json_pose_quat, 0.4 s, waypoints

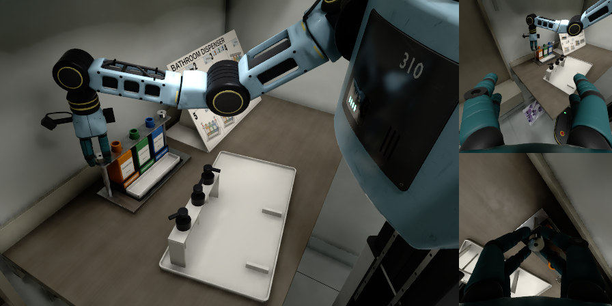R 584 -281 1011, 0 0 -100, 32 -95 0, 13, tips 19 -15 131, 19 15 131, -19 15 131, -19 -15 131. L 326 284 1237, 37 -85 -37, -93 -37 -8, 112, tips 19 66 131, 19 -66 131, -19 -66 131, -19 66 131. Base. Camera 337 321 1506, -9 -77 -63, -100 7 5
{"right": {"position": [0.584, -0.281, 1.011], "rotation": [0.002, 0.987, 0.163, -0.003], "gripper": 0.013, "thumb": [0.019, -0.015, 0.131], "index": [0.019, 0.015, 0.131], "middle": [-0.019, 0.015, 0.131], "ring": [-0.019, -0.015, 0.131]}, "left": {"position": [0.326, 0.284, 1.237], "rotation": [0.288, 0.672, -0.480, 0.484], "gripper": 0.112, "thumb": [0.019, 0.066, 0.131], "index": [0.019, -0.066, 0.131], "middle": [-0.019, -0.066, 0.131], "ring": [-0.019, 0.066, 0.131]}, "base": [0.000, 0.000, 0.000]}

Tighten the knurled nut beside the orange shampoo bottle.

{"right": {"position": [0.585, -0.281, 1.010], "rotation": [-0.001, 0.774, 0.633, -0.005]}, "left": {"rotation": [0.289, 0.673, -0.480, 0.483]}}
